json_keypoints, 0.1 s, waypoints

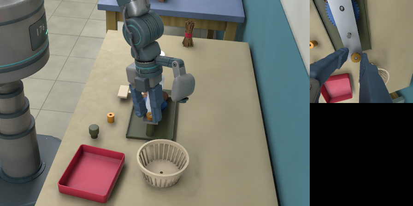R 589 -321 82, 18 -9 -98, 87 -45 20, 35. Camera 656 -1173 771, -7 80 -60, 99 12 5
{"arm": {"points": [567.4, -310.6, 199.6, 564.9, -308.5, 76.5, 612.9, -333.4, 87.5]}}

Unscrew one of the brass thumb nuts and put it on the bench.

{"arm": {"points": [566.2, -309.1, 198.3, 577.8, -315.8, 78.7, 594.7, -326.0, 82.6]}}
